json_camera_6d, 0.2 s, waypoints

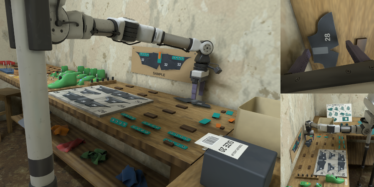R 277 6 986, -6 97 25, -57 17 -80, 90. Base. Camera 280, 6 -97 -24
{"arm": {"position": [0.277, 0.006, 0.986], "rotation": [0.821, 0.194, -0.537, -0.568, 0.175, -0.804], "gripper": 0.090}, "base": [0.000, 0.000, 0.000]}

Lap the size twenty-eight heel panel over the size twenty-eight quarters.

{"arm": {"position": [0.278, 0.012, 0.990], "rotation": [0.820, 0.194, -0.538, -0.568, 0.175, -0.804], "gripper": 0.090}, "base": [0.000, 0.000, 0.000]}
